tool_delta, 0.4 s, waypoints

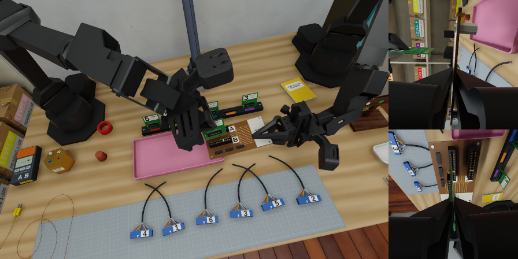R 1 353 232, 55 83 12, -18 -2 98, 0. L 103 438 245, -98 13 -18, 12 99 3, 1. Camera 573, -9 84 53, 99 11 0

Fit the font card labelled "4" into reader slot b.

R501500504500501501499 L500500501500500500499
